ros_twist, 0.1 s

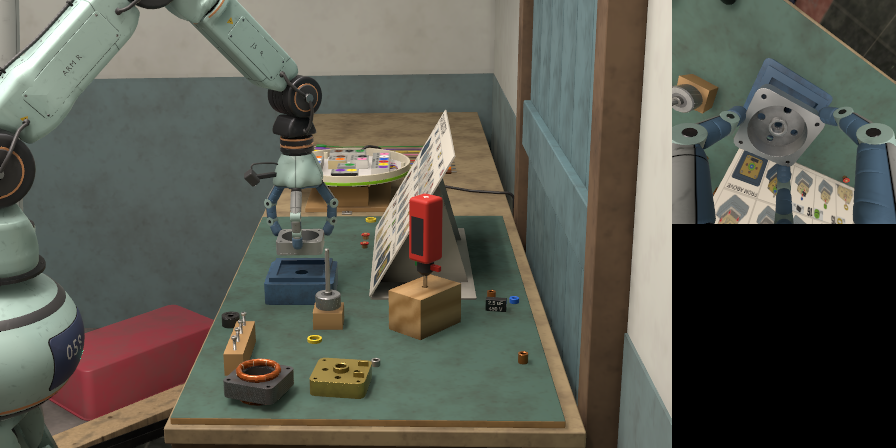R 427 299 128, 1 -1 -100, 1 100 -1, 89, tips 0 -54 147, 45 26 146, -45 26 146. Base. Camera 616 -1483 693, -7 95 -29, 100 6 -2

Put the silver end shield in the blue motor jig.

twist: {linear: {x: -0.004, y: 0.011, z: -0.075}, angular: {x: 0.00, y: 0.00, z: 0.00}}
gripper: {position: 0.075}
thumb: {thumb_x: 0.000, thumb_y: 0.000, thumb_z: 0.000}
index: {index_x: 0.009, index_y: 0.013, index_z: 0.010}
middle: {middle_x: -0.010, middle_y: 0.001, middle_z: 0.009}
cmd_vel: {linear: {x: 0.000, y: 0.000}, angular: {z: 0.00}}
